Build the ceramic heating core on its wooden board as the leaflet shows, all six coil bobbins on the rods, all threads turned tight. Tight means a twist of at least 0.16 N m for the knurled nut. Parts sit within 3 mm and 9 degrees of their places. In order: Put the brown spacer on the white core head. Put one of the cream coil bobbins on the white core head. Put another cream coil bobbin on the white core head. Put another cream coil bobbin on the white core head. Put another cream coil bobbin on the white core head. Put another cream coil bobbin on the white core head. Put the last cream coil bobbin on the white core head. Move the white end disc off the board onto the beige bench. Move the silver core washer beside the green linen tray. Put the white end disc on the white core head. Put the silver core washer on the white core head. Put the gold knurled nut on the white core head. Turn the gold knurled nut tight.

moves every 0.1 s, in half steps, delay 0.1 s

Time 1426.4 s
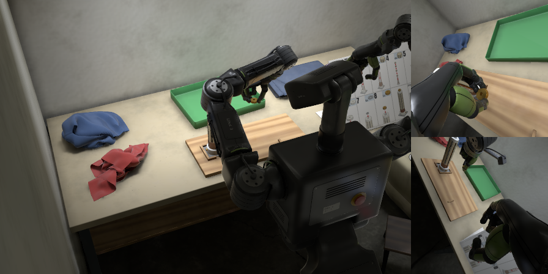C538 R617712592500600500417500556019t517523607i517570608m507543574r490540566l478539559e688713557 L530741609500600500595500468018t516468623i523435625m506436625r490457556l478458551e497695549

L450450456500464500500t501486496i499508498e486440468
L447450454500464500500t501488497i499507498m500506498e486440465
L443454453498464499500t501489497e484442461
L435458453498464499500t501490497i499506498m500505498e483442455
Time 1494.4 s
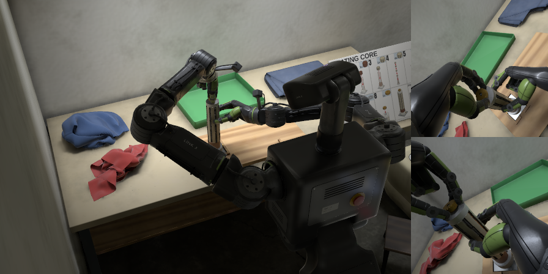C538 R497752598407534489488500599040t516524624i523580629m507577625r490543555l478542550e618744594 L495731598500600500489500401016t519469624i524438625m505440625r490459558l479459553e452692509

L503496500502516501500
Lt497470487m501512494r499499499l500499499
L504496498500502500500
Lt495470487r499498499
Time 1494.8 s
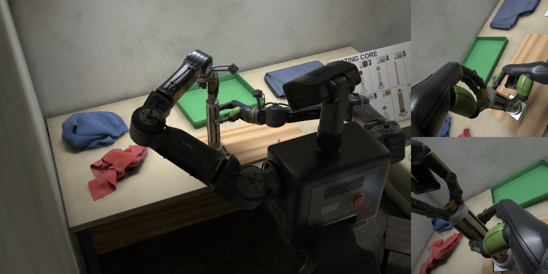C538 R497752598407534489488500599040t516524624i523580629m507577625r490543555l478542550e618744594 L495731598500600500482500402016t521469624i524438625m506440624r490458556l478458551e452693509

hold
L504496498500502500500
L504496498500512500500
L504496498500522500500t493470487m500511494
L504496498500516500500
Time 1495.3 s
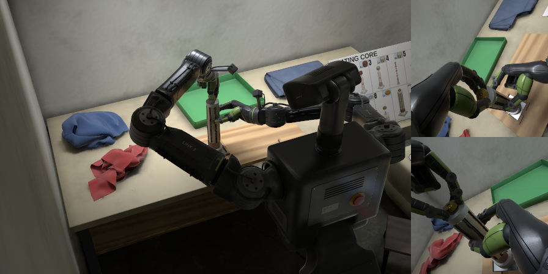C538 R497752598407534489488500599040t516524624i523580629m507577625r490543555l478542550e618744594 L495731598500600500477500403016t521469624i524437625m506440624r490457555l478458551e451695509

hold
hold
L504496498500514500500t491470487m500511495
L504496498500524500500
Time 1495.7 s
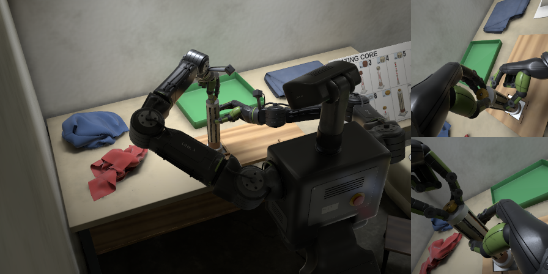C538 R497752598407534489488500599040t516523624i523580629m507577625r490543555l478542550e618744594 L495731598500600500472500404016t521469624i524437625m506440624r490457555l478458551e451696510

L503496500500518500500
hold
Lt490470487
hold
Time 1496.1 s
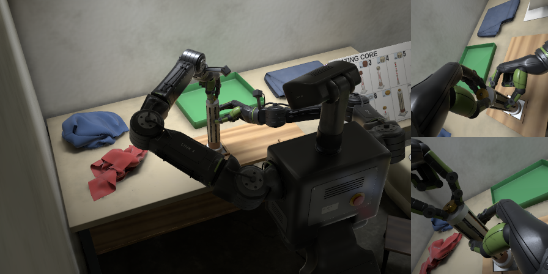C538 R497752598407534489488500599040t516524624i523580629m507577625r490543555l478542550e618744594 L495731598500600500463500407016t520469624i524437625m506440624r490457555l478458551e451697510

L504496498t497478492i498512496m500508496
Lt497492498i499504499m500503499
Lt500501500i500499500m500499500
Lt500503500i500497500m500497500
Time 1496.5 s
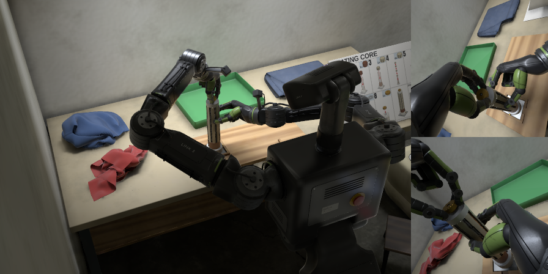C538 R497752598407534489488500599040t516523624i523580629m507577625r490543555l478542550e618744594 L495731598500600500462500407017t521470624i524437625m505440625r490457555l478458551e451697510

Lt499505500i500495500m500495500
Lt496507500i500492500m501490500r500502504l500502503
Lt495506500i500495500m501490500l500501503
Lt496503500m501494500r500502507l501502506
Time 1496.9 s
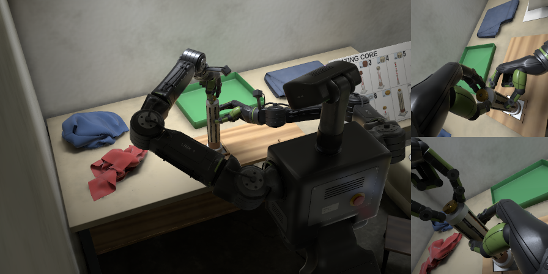C538 R497752598407534489488500599040t516524624i523580629m507577625r490543555l478542550e618744594 L495731598500600500462500408030t519476624i524430625m506432625r490458557l478459552e451697510

Lt497500500i499500500m500499500r500500504l501501503
Lr500500503l501502504
L501494498r500500502l501501503
Lr500500502
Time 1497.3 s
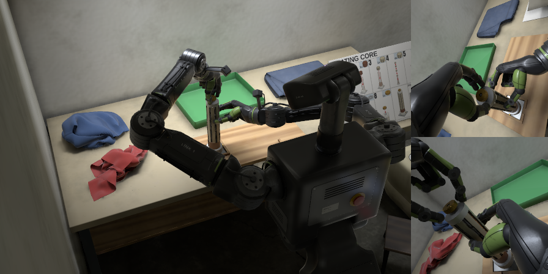C538 R497752598407534489488500599040t516524624i523580629m507577625r490543555l478542550e618744594 L495731598500600500462500408034t515477624i524429625m506429625r490459563l479461558e451697510

L503492500r500500502
Lr500500502l500500501
hold
Lr500501501
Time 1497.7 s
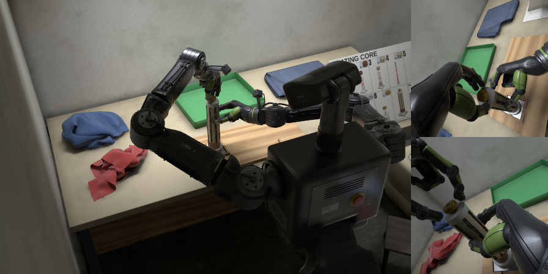C538 R497752598407534489488500599040t516524624i523580629m507577625r490543555l478542550e618744594 L495730598500600500462500408034t515477624i523429625m506429625r490459566l479461559e451697510

hold
Rt501520494m499483495 Lt500507500i500493500m500494500
Rt500507499i500501500m499494499 Lt500509500i500491500m500491500
Rt500499500m500501500
Rt500497500i500502500m500503500 Li500496500
Rt500496500m501505500 Lt500502500
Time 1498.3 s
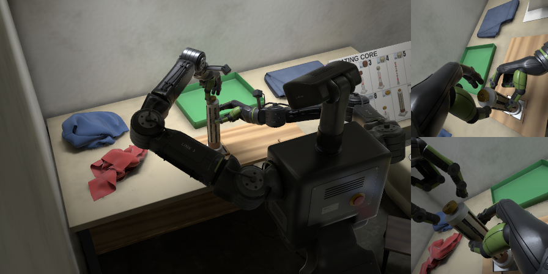C538 R497752598407534489488500599042t515522625i523579629m506577626r490543555l478542550e618744594 L495730598500600500462500408049t515485624i523421625m506421625r490460566l479461559e451697510

Rt500477499i501513498m500518499r500498504l501498503
Rt500474499i501518497m500515500l500499503
Rt500482499i501519496m500510500r500498507l500499505
Rt500496500i500516496m500502500r500500504l500499503 L502494497
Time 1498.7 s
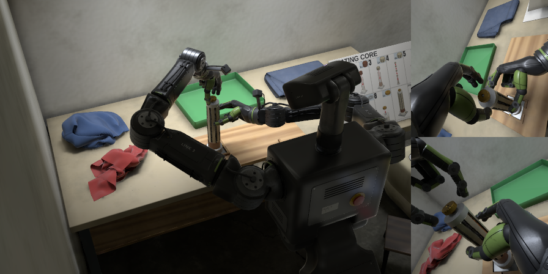C538 R497752599407534489488500599072t515503625i524588629m507592625r490542558l478541553e618744594 L495730598500600500462500408052t515486624i524420625m506420625r490460566l479461559e451697510

Ri500509498r500500503l501498504 L502482497
R506498499t500503501i500504499r500500502l501498503 L502468497e507482500
R519498501t500502500i500499499r500500502l501499503 L495456486500494500500
R538498503i500495500r500500502e533494502 L484448474500486500500
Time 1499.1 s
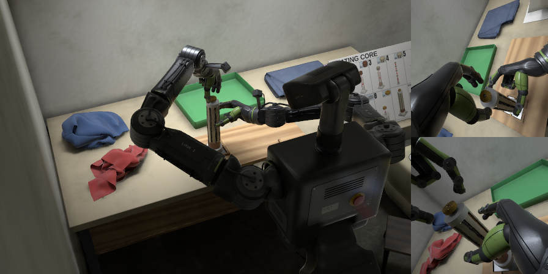C538 R498752599407534489488500599083t515500625i524602626m507594625r490541563l479539558e620744594 L494726598500600500462500407052t515487624i524420625m506420625r490460566l479461559e451693509

R556494504i500493500r500500502e553490502 L474448461500476500500
R568486505l500500501e568486498 L467448451500470500500
R578474508r500499501e578476495 L463450448500468500500
R577466507e579470491 L464458454499470502500
